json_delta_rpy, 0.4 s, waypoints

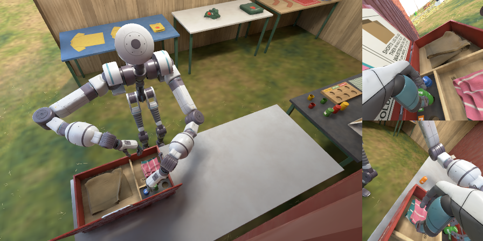R 542 -229 182, 11 -3 -99, 3 100 -2, 39, tips 21 29 153, 30 88 155, 6 88 154. L 787 -161 110, 0 0 -100, -24 97 1, 18, tips 22 -39 153, 30 -77 154, 6 -78 154. Base. Camera 1261 -182 1369, -57 25 -78, 40 92 0

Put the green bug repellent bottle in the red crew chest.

{"right": {"position": {"x": -0.2, "y": 0.0, "z": 0.1}, "thumb": {"thumb_x": 0.2, "thumb_y": -0.3, "thumb_z": 0.0}, "index": {"index_x": -0.1, "index_y": -0.6, "index_z": 0.0}, "middle": {"middle_x": 0.0, "middle_y": 0.1, "middle_z": 0.0}}, "left": {"position": {"x": -0.1, "y": -0.1, "z": -2.3}, "rotation": {"roll": 0.0, "pitch": -0.1, "yaw": 0.0}, "grip": 0.03, "thumb": {"thumb_x": 0.8, "thumb_y": -12.9, "thumb_z": -4.2}, "index": {"index_x": 0.0, "index_y": 7.8, "index_z": -2.5}, "middle": {"middle_x": 0.4, "middle_y": 5.3, "middle_z": -1.9}}, "base": {"forward": 0.0, "left": -0.1, "turn_left": 0.0}}
